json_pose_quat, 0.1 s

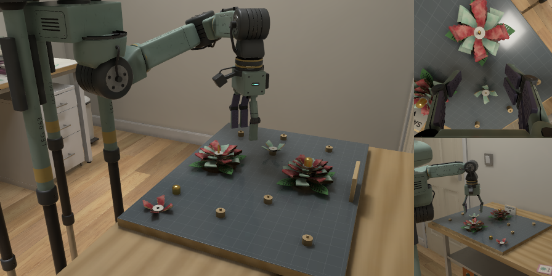R 596 57 106, -1 -1 -100, -67 75 0, 77. Base. Camera 874 -784 449, -38 84 -39, 91 41 0
{"arm": {"position": [0.596, 0.057, 0.106], "rotation": [0.004, 0.357, -0.934, 0.001], "gripper": 0.077}, "base": [0.000, 0.000, 0.000]}

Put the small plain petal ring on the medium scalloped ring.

{"arm": {"position": [0.627, 0.090, 0.101], "rotation": [0.000, 0.369, -0.929, 0.001]}}
